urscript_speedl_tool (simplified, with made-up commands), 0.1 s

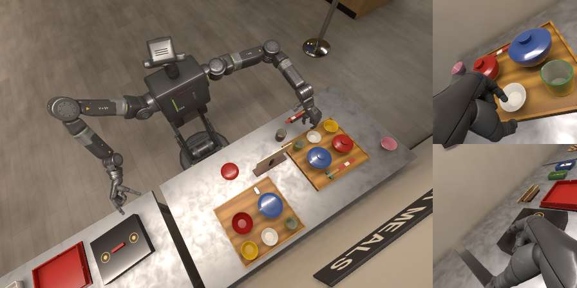R -510 964 141, 70 50 -51, -59 0 -81, 67, tips 15 -9 124, 15 102 125, 6 44 74, -10 40 66, -22 40 59. L 440 1097 594, -3 100 -7, -72 3 69, 20, tips 15 -22 124, 15 -71 126, 6 -43 74, -10 -40 66, -21 -39 60. Base. Camera 1215, -9 91 41, 100 10 0

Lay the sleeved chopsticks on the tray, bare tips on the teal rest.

right: speedl(in_tool([0.000, 0.000, 0.000, -0.01, 0.01, -0.02]), a=5)
right: rq_move(78)
right: set_thumb([0.000, 0.000, 0.000])
right: set_index([0.000, 0.000, 0.000])
right: set_middle([0.000, 0.000, 0.000])
right: set_ring([0.000, 0.000, 0.000])
right: set_little([0.000, 0.000, 0.000])
left: speedl(in_tool([-0.136, 0.180, 0.064, 0.01, -0.11, 0.49]), a=5)
left: rq_move(201)
left: set_thumb([0.000, 0.000, 0.000])
left: set_index([0.000, 0.000, 0.000])
left: set_middle([0.000, 0.000, 0.000])
left: set_ring([0.000, 0.000, 0.000])
left: set_little([0.000, 0.000, 0.000])
set_base([0.000, 0.000, 0.00])
